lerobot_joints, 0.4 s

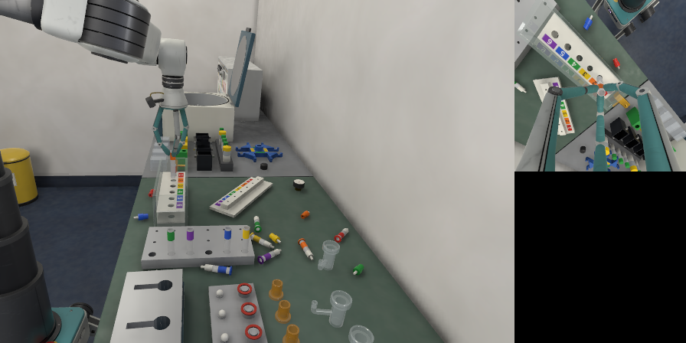R joints 79 3 -101 99 78 -78 -12, 443 175 157, -2 3 -100, -34 94 3, 9, tips 0 -9 198, 11 6 199, -9 6 199. Torso joints 512. Base. Camera 569 -812 541, 13 91 -40, 99 -11 8
{"j1.pos": 78.7, "j2.pos": 3.0, "j3.pos": -101.5, "j4.pos": 98.7, "j5.pos": 77.8, "j6.pos": -78.3, "j7.pos": -12.3, "grip.pos": 5, "thumb_x.pos": 0.0, "thumb_y.pos": -9.4, "thumb_z.pos": 197.5, "index_x.pos": 10.6, "index_y.pos": 6.4, "index_z.pos": 198.6, "middle_x.pos": -9.5, "middle_y.pos": 5.8, "middle_z.pos": 198.9, "t1.pos": 511.6, "forward.pos": 0.0, "left.pos": 0.0, "turn_left.pos": 0.0}

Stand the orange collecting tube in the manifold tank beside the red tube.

{"j1.pos": 75.6, "j2.pos": 3.7, "j3.pos": -103.2, "j4.pos": 97.1, "j5.pos": 74.5, "j6.pos": -74.9, "j7.pos": -13.4, "grip.pos": 13, "thumb_x.pos": 0.0, "thumb_y.pos": 8.2, "thumb_z.pos": 190.8, "index_x.pos": -20.4, "index_y.pos": -6.6, "index_z.pos": 183.6, "middle_x.pos": 21.5, "middle_y.pos": -8.2, "middle_z.pos": 183.9, "t1.pos": 511.5, "forward.pos": 0.0, "left.pos": 0.0, "turn_left.pos": 0.0}
